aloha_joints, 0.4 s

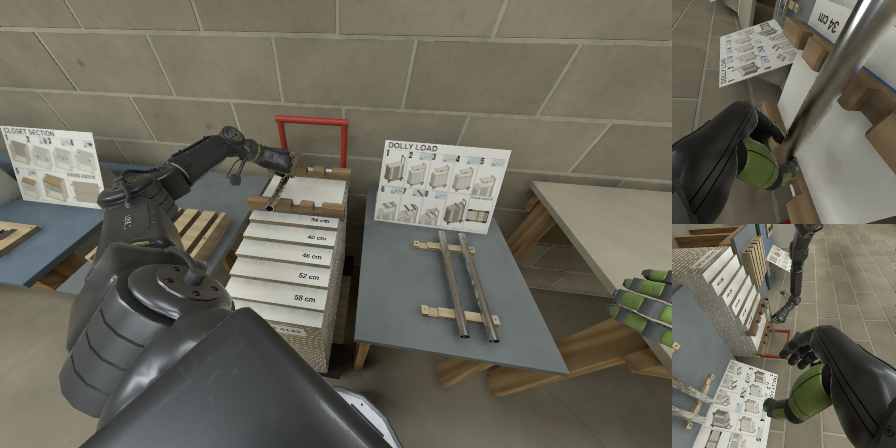R joints 95 82 -78 127 139 -46 -97, 384 -162 385, 64 45 -63, -45 88 17, 57, tips 15 11 124, 21 83 125, 3 82 126, -12 82 122, -28 84 110. L joints 35 77 -33 60 120 -55 -109, 506 618 180, 51 29 -81, -51 86 -1, 9, tips 16 -30 124, 15 -63 125, 7 -45 63, -10 -42 56, -22 -42 51. Torso joints 364. Base. Head 39 46. Camera 84 53 634, 54 44 -72, 63 -78 0
[0.616, 1.343, -0.573, 1.043, 2.101, -0.957, -1.897, 0.09, 0.016, -0.030, 0.124, 0.015, -0.063, 0.125, 0.007, -0.045, 0.063, -0.010, -0.042, 0.056, -0.022, -0.042, 0.051, 1.654, 1.432, -1.359, 2.210, 2.422, -0.806, -1.685, 0.59, 0.015, 0.011, 0.124, 0.021, 0.083, 0.125, 0.003, 0.082, 0.126, -0.012, 0.082, 0.122, -0.028, 0.084, 0.110, 0.364, 0.000, 0.000, 0.000, 0.680, 0.799]

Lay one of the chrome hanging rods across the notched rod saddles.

[0.660, 1.292, -0.560, 0.909, 2.086, -1.034, -1.987, 0.00, 0.017, -0.048, 0.118, 0.018, -0.045, 0.119, 0.007, -0.044, 0.063, -0.010, -0.042, 0.056, -0.021, -0.041, 0.051, 1.654, 1.433, -1.359, 2.209, 2.424, -0.806, -1.687, 0.59, 0.016, 0.010, 0.124, 0.021, 0.083, 0.125, 0.003, 0.082, 0.126, -0.012, 0.083, 0.122, -0.027, 0.084, 0.110, 0.364, 0.000, 0.000, 0.000, 0.679, 0.799]
